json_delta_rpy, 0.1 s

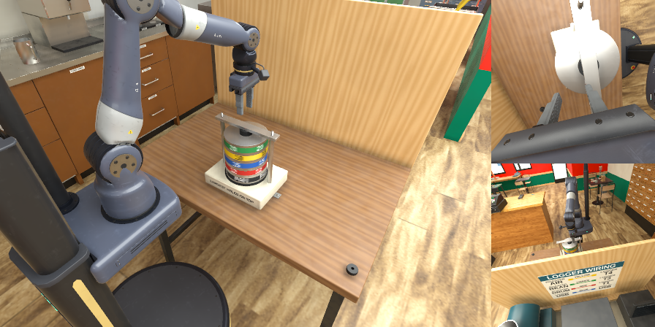R 486 -104 286, -1 0 -100, -100 -6 1, 48. Base. Camera -225 -607 758, 63 45 -63, 57 -82 -1

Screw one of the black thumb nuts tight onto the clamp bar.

{"arm": {"position": {"x": 19.9, "y": 16.9, "z": -12.5}, "rotation": {"roll": -0.1, "pitch": 0.1, "yaw": 2.3}}}
